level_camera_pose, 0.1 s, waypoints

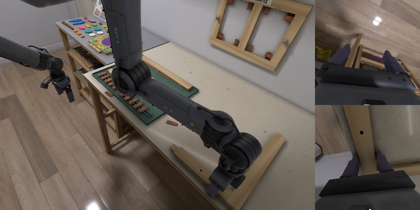R 226 579 238, 0 100 0, 73 0 68, 50. L -480 701 767, 0 100 0, -81 0 58, 94. Base. Camera 1395, 4 69 72, 100 -6 0
R557645309500600500573500568050 L380675442500600500419500558094 B500500500

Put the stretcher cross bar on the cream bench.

R557636313500600500573500568050
